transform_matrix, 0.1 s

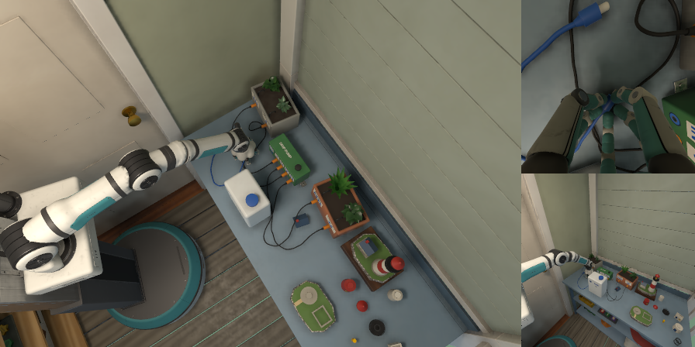R 739 260 23, 12 14 -98, 52 -85 -6, 18, tips 0 -16 146, 19 -6 146, 10 14 145, -10 15 145, -16 -6 146. Base. Camera 662 -334 1474, 7 32 -95, 95 -32 -4
matrix: 0.848 0.516 0.119 0.739 0.500 -0.855 0.140 0.260 0.174 -0.059 -0.983 0.023; gripper: 0.018; thumb: 0.000 -0.016 0.146; index: 0.019 -0.006 0.146; middle: 0.010 0.014 0.145; ring: -0.010 0.015 0.145; little: -0.016 -0.006 0.146
base: 0.000 0.000 0.000

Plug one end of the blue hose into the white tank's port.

matrix: 0.853 0.508 0.120 0.740 0.493 -0.859 0.138 0.265 0.173 -0.059 -0.983 0.023; gripper: 0.017; thumb: 0.000 -0.016 0.145; index: 0.017 -0.005 0.145; middle: 0.011 0.014 0.145; ring: -0.011 0.014 0.145; little: -0.014 -0.005 0.145
